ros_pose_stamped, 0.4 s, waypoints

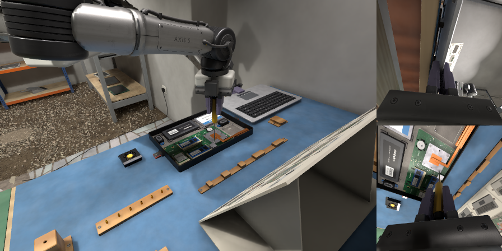R 582 -170 138, 0 0 -100, 100 -6 0, 16. L 639 231 12, 75 -66 0, 0 0 100, 5. Base. Camera 659 -672 406, -26 80 -54, 96 26 -7
right_pose: {position: {x: 0.5817, y: -0.1697, z: 0.1377}, orientation: {x: -0.728, y: -0.686, z: -0.002, w: 0.000}}
right_gripper: {position: 0.0161}
left_pose: {position: {x: 0.6393, y: 0.2309, z: 0.0122}, orientation: {x: 0.644, y: 0.292, z: 0.292, w: 0.643}}
left_gripper: {position: 0.0046}
base: {forward: 0.0000, left: 0.0000, turn_left: 0.000}

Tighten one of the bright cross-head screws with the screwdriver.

right_pose: {position: {x: 0.5827, y: -0.1699, z: 0.1346}, orientation: {x: -0.967, y: -0.255, z: -0.001, w: 0.001}}
right_gripper: {position: 0.0000}
left_pose: {position: {x: 0.6392, y: 0.2310, z: 0.0124}, orientation: {x: 0.644, y: 0.291, z: 0.294, w: 0.644}}
left_gripper: {position: 0.0000}
base: {forward: -0.0001, left: 0.0001, turn_left: 0.000}
